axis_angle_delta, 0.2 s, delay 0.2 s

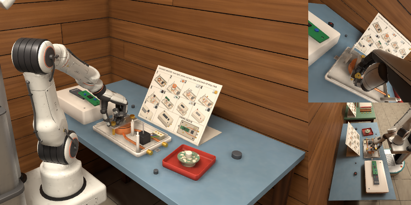R 434 177 76, -2 0 -100, 100 -6 -2, 20, tips 21 45 177, 33 86 179, 9 88 178, -14 57 94, -30 56 85. Base. Camera -384 -929 787, 64 65 -41, 72 -70 2

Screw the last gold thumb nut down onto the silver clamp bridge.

position: 0.0 -0.1 0.1; rotation: 0.04 -0.11 0.99 6.3; gripper: 0.3; thumb: 0.0 0.6 -0.2; index: -0.1 -0.6 -0.1; middle: 0.0 -0.5 -0.1; ring: 0.0 0.0 -0.1; little: 0.0 0.0 -0.1
base: 0.0 0.0 0.0
